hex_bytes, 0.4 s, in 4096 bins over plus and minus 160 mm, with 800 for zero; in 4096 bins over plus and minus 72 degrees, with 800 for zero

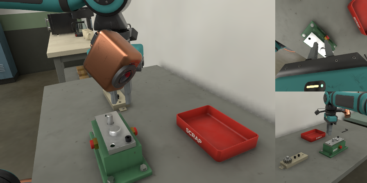R -51 193 391, 0 100 1, 99 0 -16, 23. Camera 323, -3 42 91, 100 7 0

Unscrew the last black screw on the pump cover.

5AF9938528037FFCF6CB3
